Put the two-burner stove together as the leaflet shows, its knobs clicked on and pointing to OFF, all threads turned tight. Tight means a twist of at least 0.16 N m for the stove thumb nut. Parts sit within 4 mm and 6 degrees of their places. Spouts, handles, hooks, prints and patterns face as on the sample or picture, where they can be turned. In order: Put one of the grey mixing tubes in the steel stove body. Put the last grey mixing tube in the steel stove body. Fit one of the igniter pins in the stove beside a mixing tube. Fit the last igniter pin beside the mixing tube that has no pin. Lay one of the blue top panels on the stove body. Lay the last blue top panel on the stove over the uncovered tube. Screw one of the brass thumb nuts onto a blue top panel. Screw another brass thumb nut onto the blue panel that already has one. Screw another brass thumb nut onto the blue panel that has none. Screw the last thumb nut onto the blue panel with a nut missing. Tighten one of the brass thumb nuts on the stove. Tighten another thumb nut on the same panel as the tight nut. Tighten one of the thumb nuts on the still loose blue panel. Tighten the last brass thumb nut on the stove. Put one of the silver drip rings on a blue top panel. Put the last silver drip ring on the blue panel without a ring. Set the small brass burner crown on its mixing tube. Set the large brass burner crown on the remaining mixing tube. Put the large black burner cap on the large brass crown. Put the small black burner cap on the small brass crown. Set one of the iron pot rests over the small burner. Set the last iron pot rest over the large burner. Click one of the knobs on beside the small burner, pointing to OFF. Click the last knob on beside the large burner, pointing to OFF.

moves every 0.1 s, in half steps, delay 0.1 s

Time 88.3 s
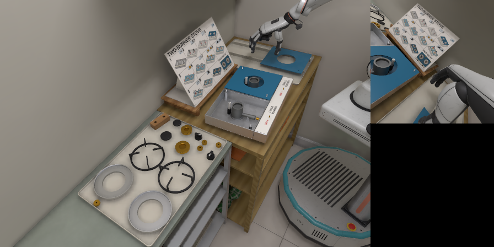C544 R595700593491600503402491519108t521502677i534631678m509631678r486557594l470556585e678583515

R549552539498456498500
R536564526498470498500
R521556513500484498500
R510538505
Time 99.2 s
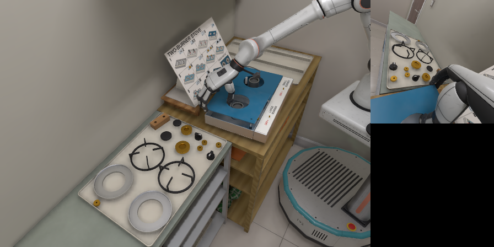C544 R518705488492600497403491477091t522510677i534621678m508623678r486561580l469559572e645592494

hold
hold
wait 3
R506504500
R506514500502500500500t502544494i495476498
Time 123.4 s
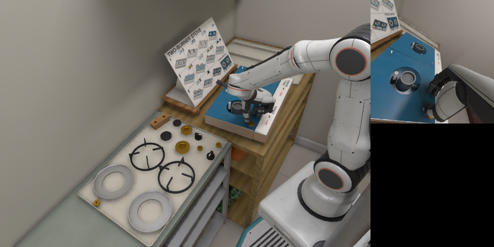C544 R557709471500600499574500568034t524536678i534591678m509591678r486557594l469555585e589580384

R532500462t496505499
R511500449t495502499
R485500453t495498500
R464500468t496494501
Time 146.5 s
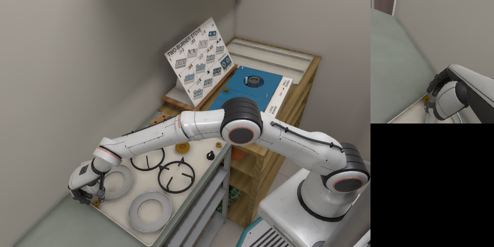C544 R395720382500600500400500508026t521543677i533590678m509590678r486557594l470555585e526620376

R504496502
hold
hold
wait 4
R502506500
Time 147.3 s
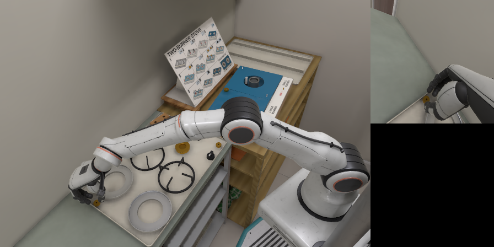C544 R395720382500600500400500508026t521543677i533590678m509590678r486557594l470555585e526619376

R502516498
R502520498
R502516500
R504514500
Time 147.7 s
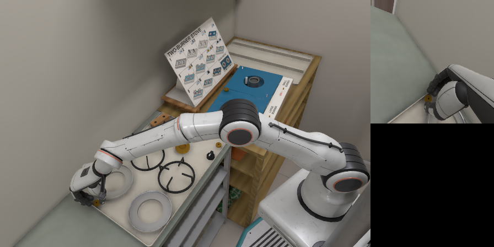C544 R395723382500600501400500508026t521543677i533590678m509590678r486557594l470555585e525621376

R504514500
hold
hold
hold
R504492500
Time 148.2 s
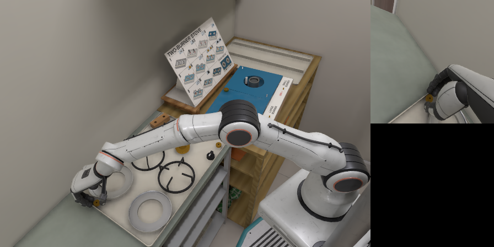C544 R394725382499600500400499508026t521543677i533590678m509590678r486557594l470555585e524622376

R504478500
R504470500
R502468500
R502480500
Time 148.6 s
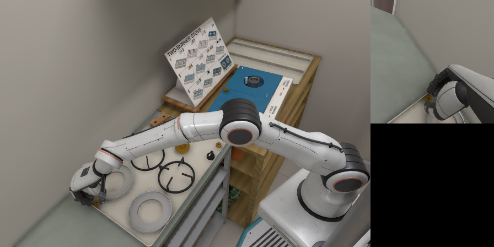C544 R395722382500600500400499508026t521543677i533590678m509590678r486557594l470555585e525620376

hold
hold
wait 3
Rt500498500i500503501m500499499
Rt500486502i499517503m499489492
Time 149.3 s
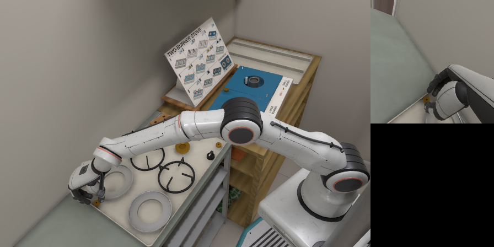C544 R395720382500600500400500508026t521543677i533590678m509590678r486557594l470555585e526620376

Rt499466503i496532503m498474467
Rt500456500i493545499m499476447
Rt501459496i493536496m500489446
Rt501475496i493522495m501497470
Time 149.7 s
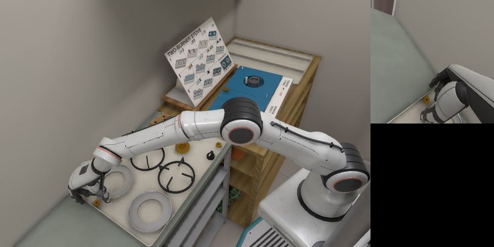C544 R395720382500600500400500508063t521511680i530625682m507564642r486557594l470555585e526620376

Rt500487497i495510497m502499485
Rm501499493
hold
Rm500500498
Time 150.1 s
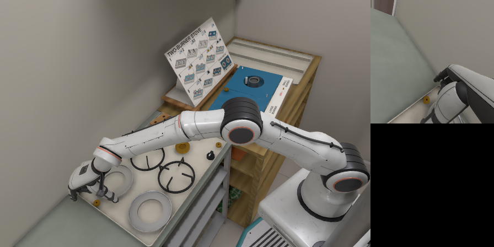C544 R395720382500600500400500508099t521485675i522648676m509562608r486557594l470555585e526620376

R502496500t500511502i499495502
R502494500500502500500t500516502i499490502
R504492500500506500500t500515501i500490501
R504492500500506500500t500510500i500489500
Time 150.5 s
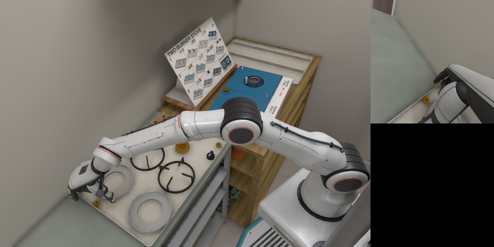C544 R394719382500600500400500509082t521498677i521640678m509562606r486557594l470555585e526620376

R502492500500506500500t500510500i500489500
R502490500500508500500t500511500i500488500
R502488500500510500500t500511500i500488500
R502488500502510500500t500509500i500489500
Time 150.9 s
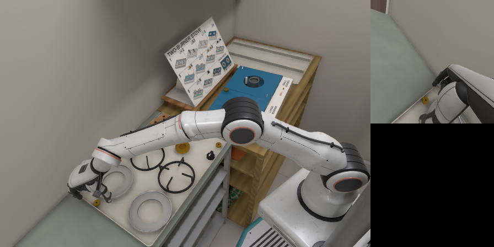C544 R395718382500600500401500515061t521511677i521625678m509562606r486557594l470555585e526619376

R502490500502512500500t500508498i500488496
R504496500500512500500t500508494i500488490
R504504502500514500500t500509487i501488482
R502510502500514500500t501508484i502489483
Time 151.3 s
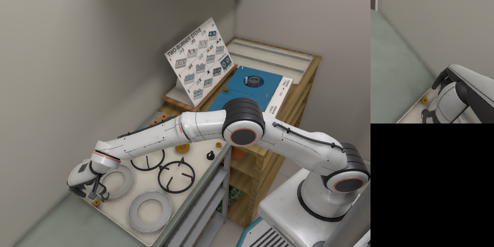C544 R395717382500600500403500524041t522523673i522607670m509562606r486557594l470555585e526618374

R502512500500514500500t500503492i502490490
R502512502502516500500t501505491i501497497
R504512500502514500500t501506493i500497499
R504508498502512500500t501508494i500497499
